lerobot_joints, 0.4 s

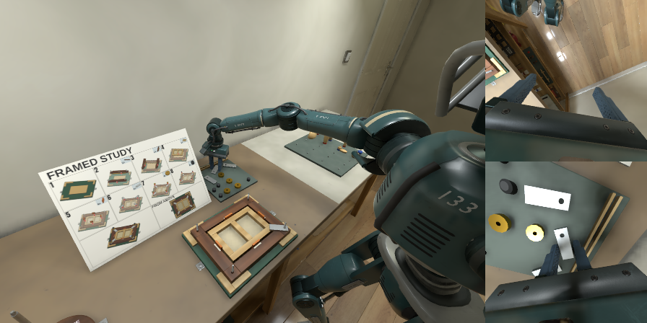R joints 83 48 -109 39 -74 71 -84, 546 -519 823, -1 0 -100, 96 -29 0, 28. L joints -19 123 29 124 119 -78 44, 349 290 1057, 0 0 -100, 0 100 0, 110. Torso joints 382. Base. Camera 482 296 1432, -6 -82 -57, -100 3 6
{"right_j1.pos": 82.8, "right_j2.pos": 47.6, "right_j3.pos": -109.2, "right_j4.pos": 38.6, "right_j5.pos": -73.8, "right_j6.pos": 71.4, "right_j7.pos": -84.1, "right_grip.pos": 25, "left_j1.pos": -19.4, "left_j2.pos": 123.0, "left_j3.pos": 28.8, "left_j4.pos": 123.7, "left_j5.pos": 119.2, "left_j6.pos": -77.8, "left_j7.pos": 44.3, "left_grip.pos": 100, "t1.pos": 382.3, "forward.pos": 0.0, "left.pos": 0.0, "turn_left.pos": 0.0}

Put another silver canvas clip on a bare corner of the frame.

{"right_j1.pos": 82.8, "right_j2.pos": 47.6, "right_j3.pos": -109.2, "right_j4.pos": 38.6, "right_j5.pos": -73.8, "right_j6.pos": 71.4, "right_j7.pos": -84.1, "right_grip.pos": 9, "left_j1.pos": -19.4, "left_j2.pos": 123.0, "left_j3.pos": 28.8, "left_j4.pos": 123.7, "left_j5.pos": 119.2, "left_j6.pos": -77.8, "left_j7.pos": 44.3, "left_grip.pos": 100, "t1.pos": 382.3, "forward.pos": 0.1, "left.pos": 0.0, "turn_left.pos": 0.0}
